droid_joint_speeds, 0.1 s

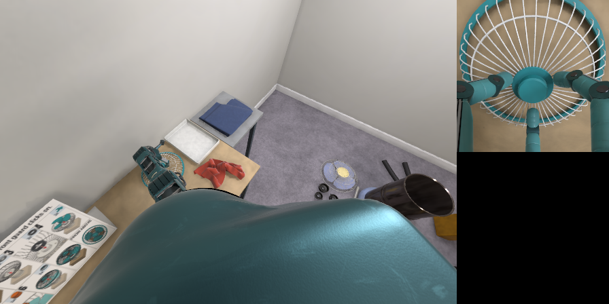R joints -18 38 35 -16 -35 -156, 603 155 72, 0 0 -100, -100 -8 0, 59, tips 0 -38 152, 33 19 152, -33 19 153. Torso joints 827. Base. Camera 89 -29 905, 44 -21 -87, -44 -90 0

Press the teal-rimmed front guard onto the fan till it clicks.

[0.00, -0.01, 0.03, 0.00, -0.02, 0.00, 0.66, 0.000, 0.009, 0.000, 0.000, 0.000, 0.000, 0.010, -0.006, 0.000, 0.000, 0.000, 0.000, 0.00]
